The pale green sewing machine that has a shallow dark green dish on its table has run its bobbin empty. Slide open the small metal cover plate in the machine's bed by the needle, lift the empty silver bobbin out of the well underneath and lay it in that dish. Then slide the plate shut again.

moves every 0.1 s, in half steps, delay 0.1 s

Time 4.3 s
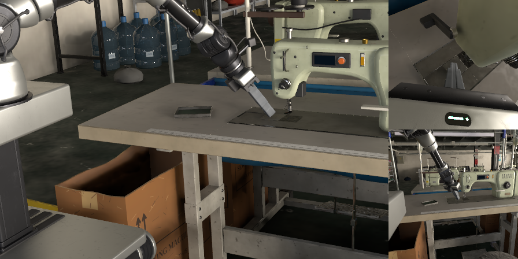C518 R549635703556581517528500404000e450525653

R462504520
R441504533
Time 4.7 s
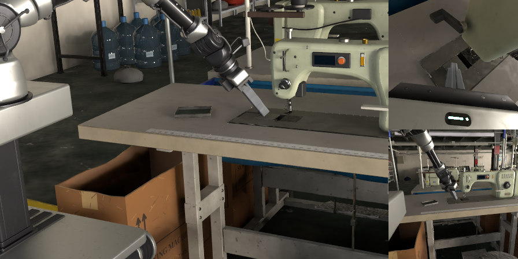C518 R544635706556581517528500404000e447523655

R443504532
R461504523
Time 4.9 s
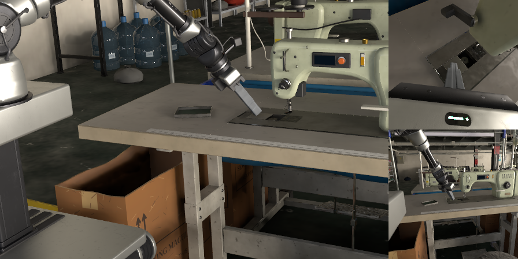C518 R538635709557581517528500404000e443522659

hold
hold
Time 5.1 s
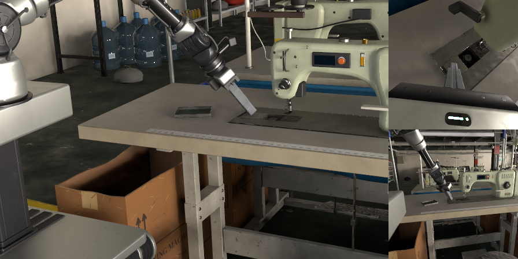C518 R535635711557581517528500404000e440521661

hold
hold
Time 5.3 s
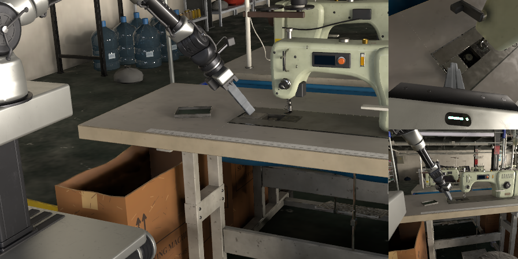C518 R535635711557581517528500404000e439521661

R503488497500500500510
R514476491500500500518
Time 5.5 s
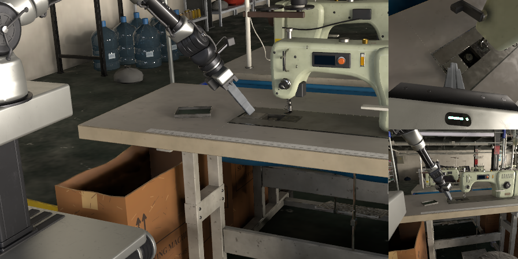C518 R535635711557581517528500404000e439521661

R540476475
R565484461500500500510
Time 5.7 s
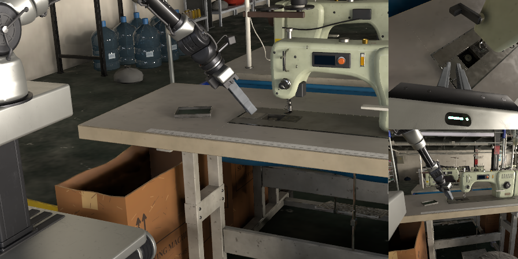C518 R536634710557581517528500404018e439520661

R578498453
R574502454
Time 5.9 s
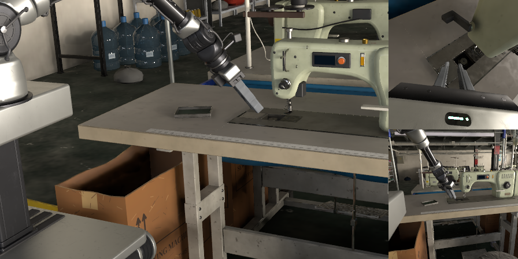C518 R541632707557581517528500404028e442520658

R555502466
R537502476
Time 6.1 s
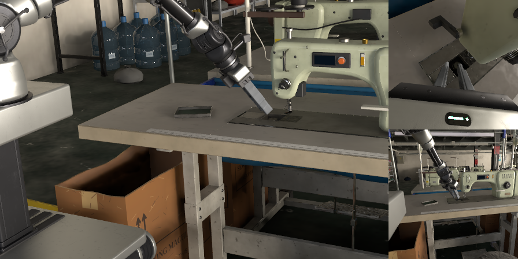C518 R547633704556581517528500404028e447521654

R520500490
R511500495500500500503
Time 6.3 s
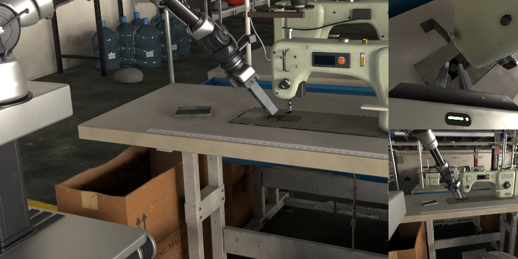C518 R550633702556581517528500404028e450522652

hold
hold
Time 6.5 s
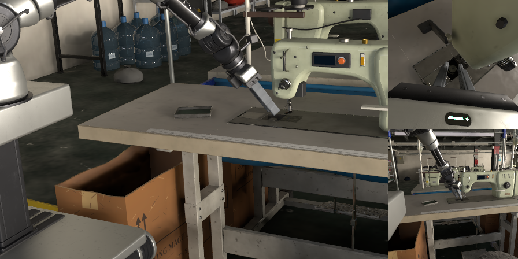C518 R551633702556581517528500404031e451523651

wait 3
R500500500
hold
hold
R500512500
R502524499
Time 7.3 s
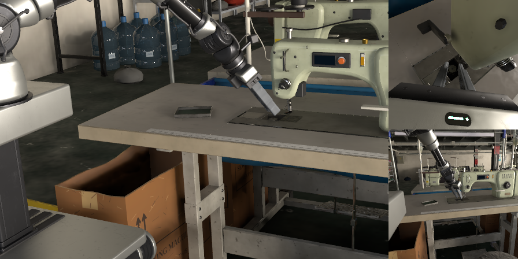C518 R551633701556581517528500404031e451523651

R503534501
R503534501
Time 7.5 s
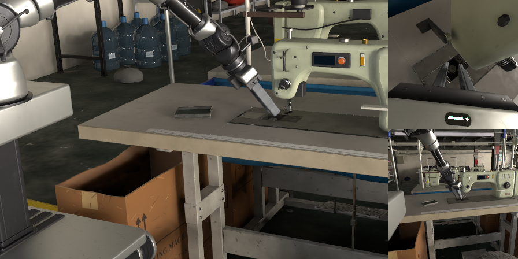C518 R551634701556581517528500404031e451524651

hold
R500514500
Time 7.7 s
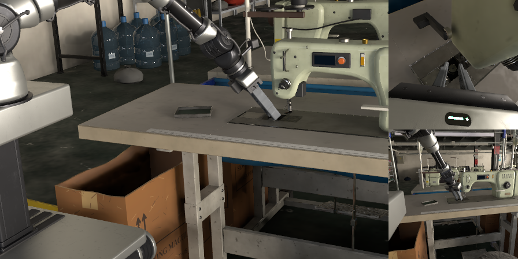C518 R551637702556581517528500404031e452526652

hold
R500502500500500500494
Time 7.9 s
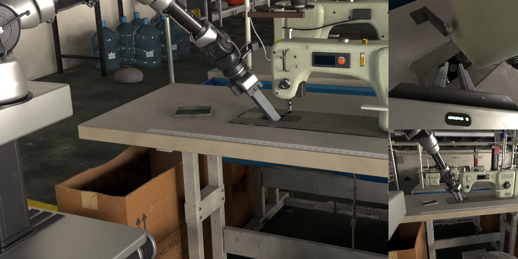C518 R551638702556581517528500404031e452527652

hold
R500500500500500500494
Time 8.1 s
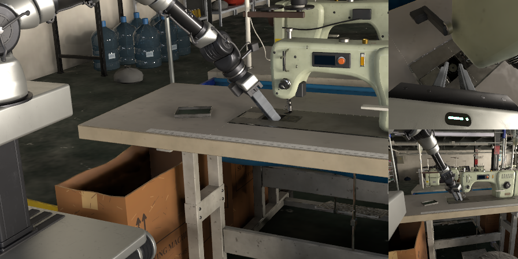C518 R551639702556581517528500404025e452528652

hold
R500500500500500500494
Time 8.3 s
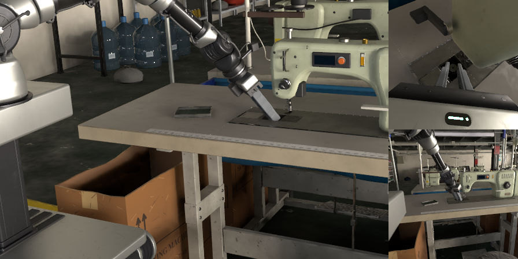C518 R551639702556581517528500404024e452528652

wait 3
Re511498488
Re517496480
hold
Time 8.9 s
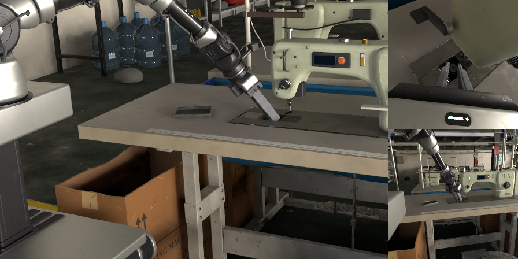C518 R551639702556581517528500404024e452528652

Re521498475
R500498500
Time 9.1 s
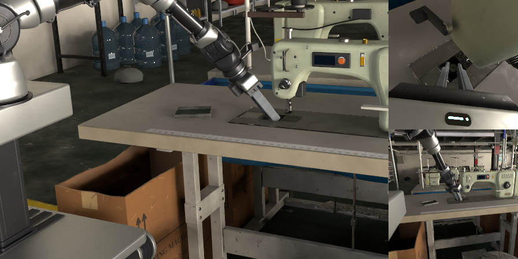C518 R551639702556581517528500404024e454527650

R498482501e517484474
R494462500e504464480
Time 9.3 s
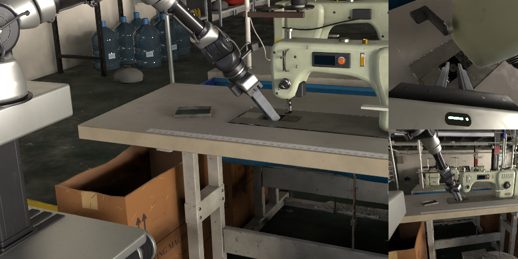C518 R551639702556581517528500404024e455527648

R476442505
R454438512
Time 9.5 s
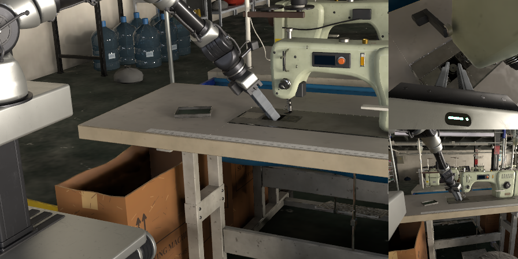C518 R551637702557581517528500404024e456525647

R422448526
R398466536
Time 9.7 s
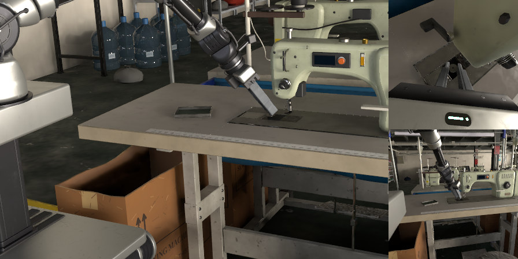C518 R548632702557581517529500404024e454520647

R381482543
R374488545
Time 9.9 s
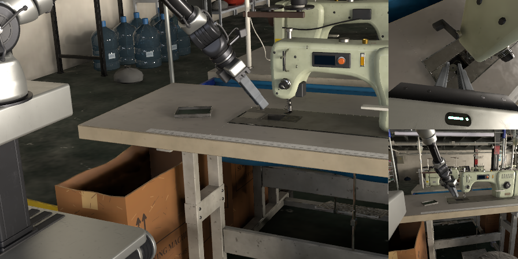C518 R541628705556581517529501404024e448514650

R372490548
R370490548
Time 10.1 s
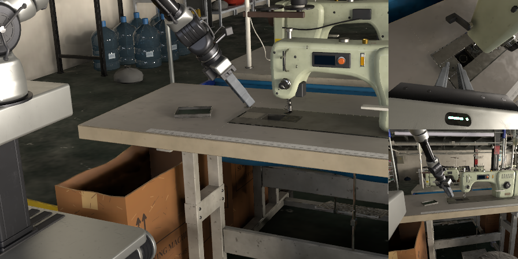C518 R531627708556581517529500404024e441510655

R370492548
R372492548
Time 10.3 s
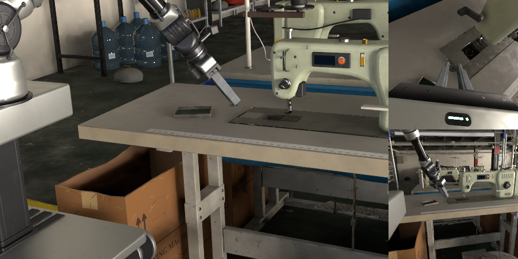C518 R521626712556581517529500404024e432507660

R374496547
R382500545
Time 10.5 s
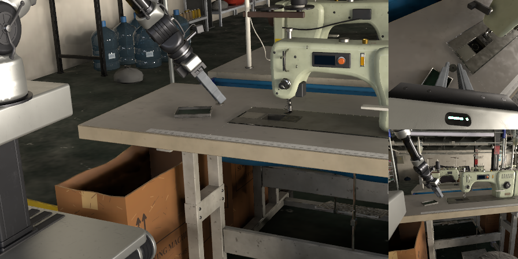C518 R510626716556581517529500404024e423505664

R406514535
R438530523
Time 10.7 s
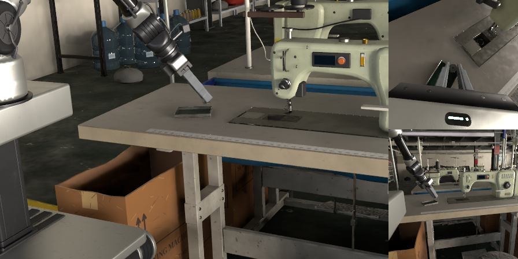C518 R501625720556581517528500404024e416504667

R469530509
R487520504
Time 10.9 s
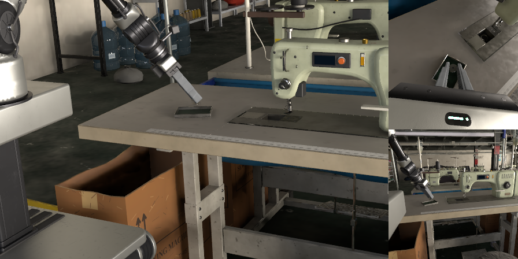C518 R494627722557581517528500404024e411505669

hold
hold
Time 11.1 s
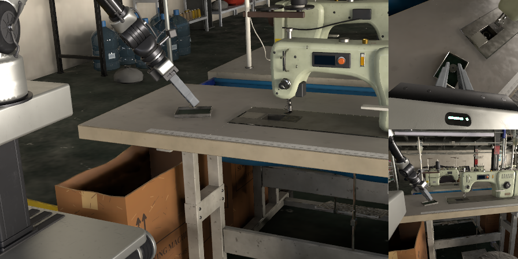C518 R493629723556581517528500404024e409507670

R500502500
hold
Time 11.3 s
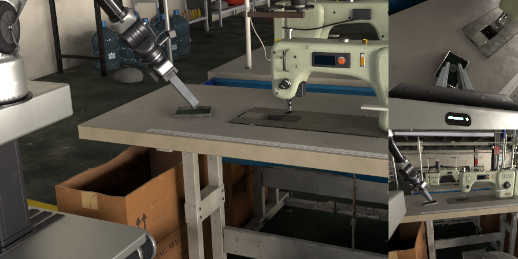C518 R493629723556581517528500404024e409507670

R500504500e508502498
R501512502e510506499
R500520500e509514503
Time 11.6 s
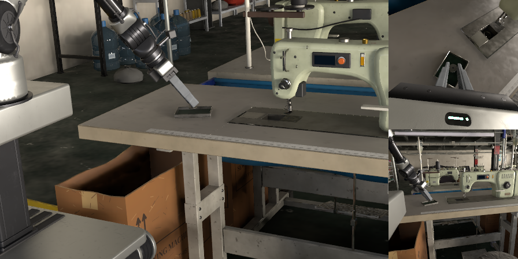C518 R493630723556581517528500404024e409507670

R500526500e506518506
R500524500500500500512e504518507
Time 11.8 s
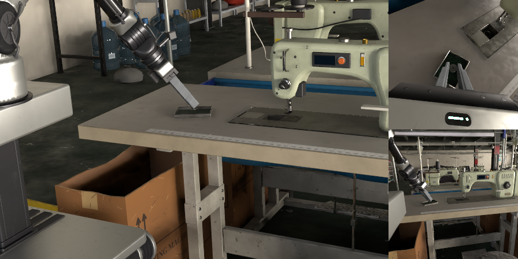C518 R493631723556581517528500404024e410508670

R501516502
hold
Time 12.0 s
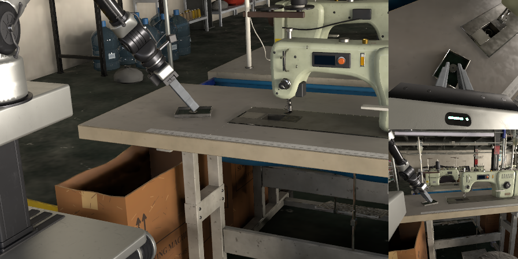C518 R493633723556581517528500404024e411509671

hold
hold
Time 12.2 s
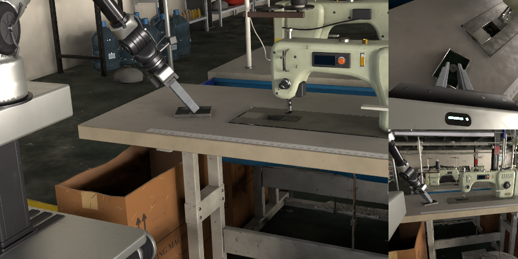C518 R493634723556581517528500404024e411510671

hold
hold
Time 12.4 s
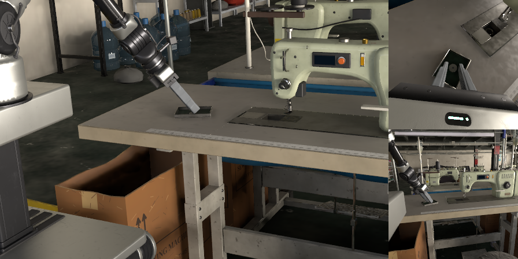C518 R493634723556581517528500404036e411510671

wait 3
R500480500
R506462498500498500494
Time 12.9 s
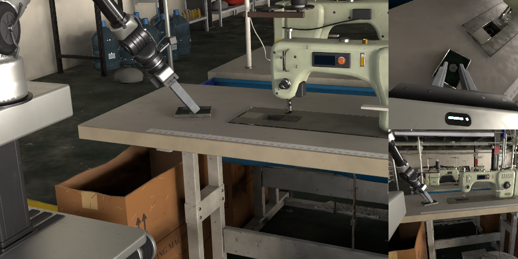C518 R493634723556581517528500404036e411510671

R532454490
R565460480500500500494
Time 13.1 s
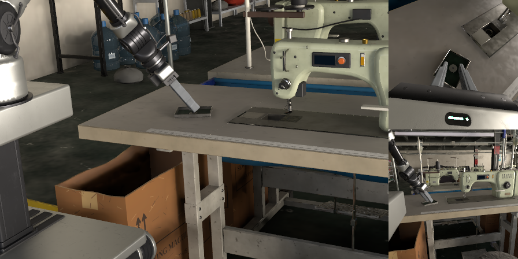C518 R493632723556581517529500404031e411508670

R597478470
R613492467500500500494
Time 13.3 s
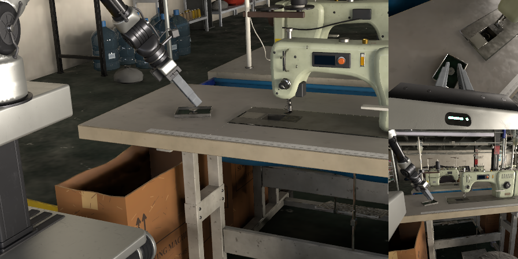C518 R497628722556581517529500404025e414506668

R623502464
R627508463500500500494
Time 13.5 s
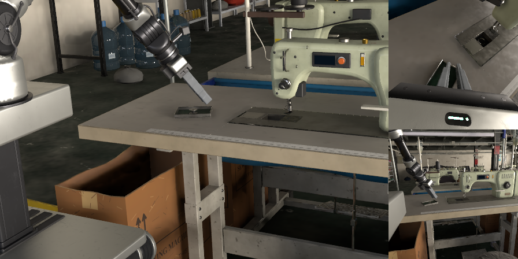C518 R505627719556581517529500404019e421506665

R627508463
R623512464500500500496
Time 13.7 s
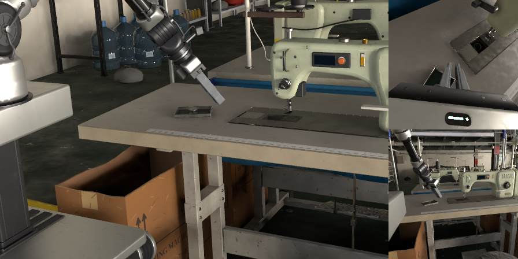C518 R515628717556581517529500404013e429508662

R603522468
R580534475502500499497
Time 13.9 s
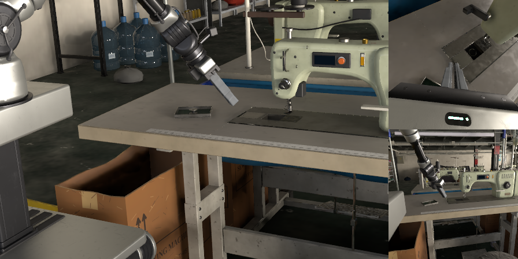C518 R525628714556581516529499404008e437511658

R548542485
R524540495
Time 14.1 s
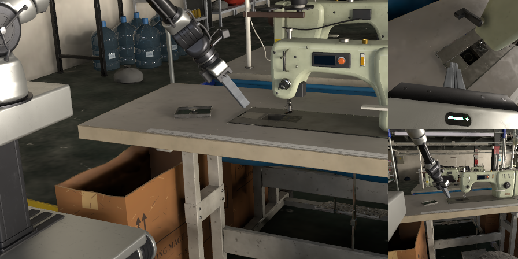C518 R532631711556581516529499404000e443515655

R508528500
R502516499
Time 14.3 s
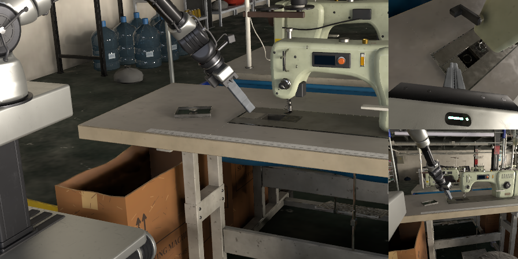C518 R535634711556581517528500404000e445519655

hold
R500506500
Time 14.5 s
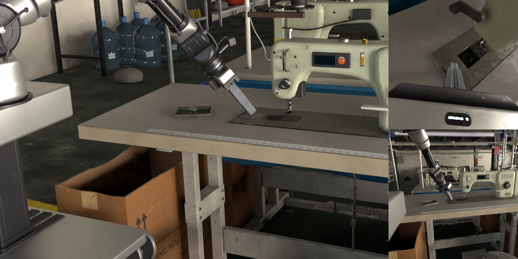C518 R536635711557581517528500404000e445520656

hold
hold
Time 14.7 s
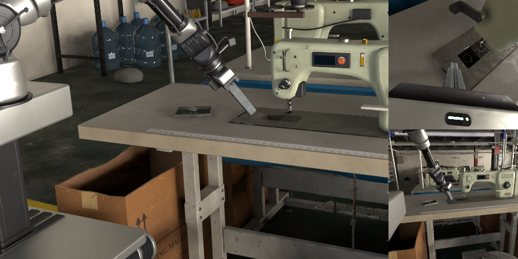C518 R536635711557581517529500404000e445520656

R514506491
R532506482
R550506472
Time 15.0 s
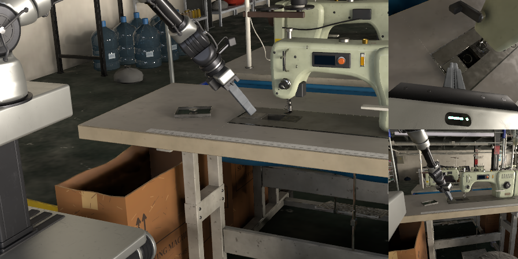C518 R536635710557581517529500404000e445520656

R559506467
R559506467
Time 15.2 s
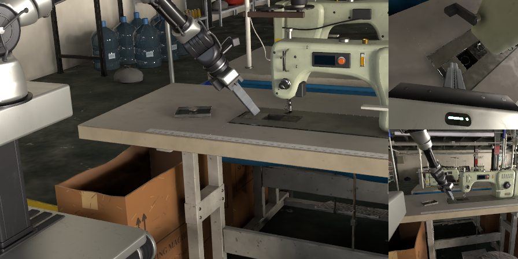C518 R539635709557581517529500404000e448521654

R554506471
R545506476
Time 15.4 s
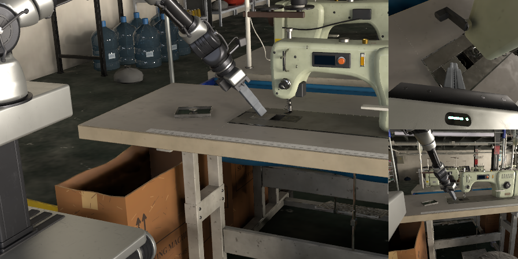C518 R544635706557581517529500404000e451522651

R536506481
R521506487
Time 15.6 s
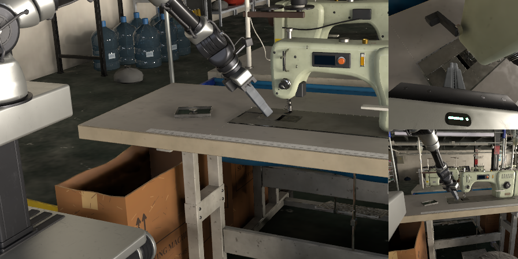C518 R548635704557581517529500404000e454524648

hold
hold
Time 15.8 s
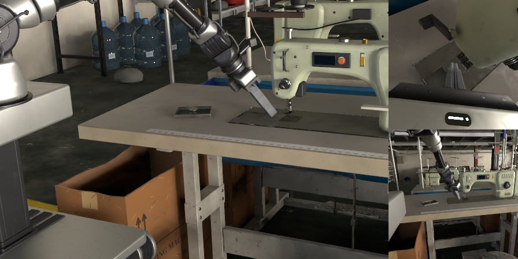C518 R550635703557581517529500404000e456525647

hold
R499484498
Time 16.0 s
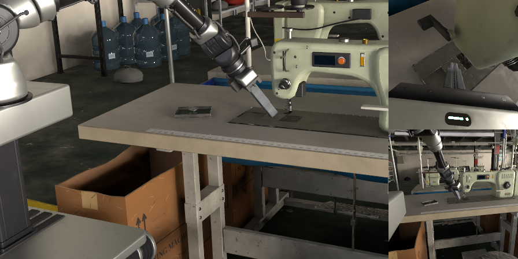C518 R551635703557581517529500404000e456525646

R491464499498500501524
R466436498e477430494
